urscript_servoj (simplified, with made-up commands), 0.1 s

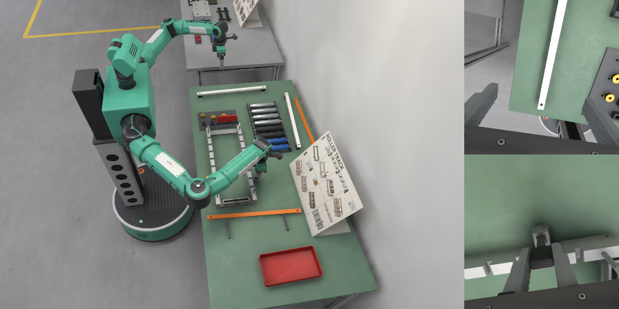R joints 90 56 -92 93 -90 87 -142, 624 -368 91, 0 0 -100, -3 -100 0, 27. L joints 96 61 -77 105 97 -107 45, 548 358 245, 0 0 -100, 0 -100 0, 110. Torso joints 600. Base. Camera 305 -1172 1350, 13 59 -80, 98 -18 3
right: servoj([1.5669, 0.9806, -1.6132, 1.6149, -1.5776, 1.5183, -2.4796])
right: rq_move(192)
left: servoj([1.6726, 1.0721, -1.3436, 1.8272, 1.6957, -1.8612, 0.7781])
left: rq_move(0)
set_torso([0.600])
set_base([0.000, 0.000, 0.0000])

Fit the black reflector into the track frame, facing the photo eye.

right: servoj([1.5569, 0.9808, -1.6154, 1.6152, -1.5834, 1.5076, -2.4792])
right: rq_move(255)
